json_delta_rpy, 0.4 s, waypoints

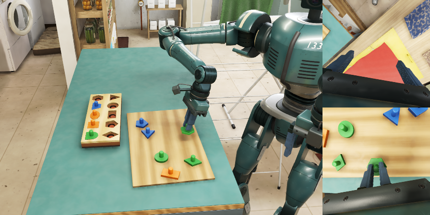R 404 -208 75, 24 -12 -96, -42 -91 1, 15. L 480 254 240, 0 0 -100, 0 100 0, 110. Base. Camera 1133 421 755, -58 -62 -53, -73 69 0

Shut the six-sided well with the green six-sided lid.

{"right": {"position": {"x": 29.9, "y": -141.4, "z": 23.8}, "rotation": {"roll": 0.2, "pitch": 0.1, "yaw": -0.9}, "grip": 0.11}, "left": {"position": {"x": -0.1, "y": -0.3, "z": 0.1}}}
